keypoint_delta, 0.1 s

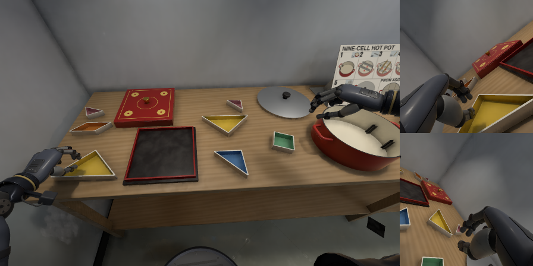R 373 333 391, -37 87 33, -65 -50 58, 15, tips 15 32 125, 24 62 126, 6 62 125, -10 40 66, -21 39 60. L -430 477 297, 1 86 50, -1 50 -86, 16, tips 15 -32 124, 24 -62 125, 7 -62 125, -10 -40 66, -22 -39 60. Base. Camera 559, 0 74 67, 100 0 0

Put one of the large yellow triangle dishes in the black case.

R500500500t500500500i500500500m500500500l500500500 L508507487497502494496498502t500500500i500500500m500500500r500500500l501500500 B500500500
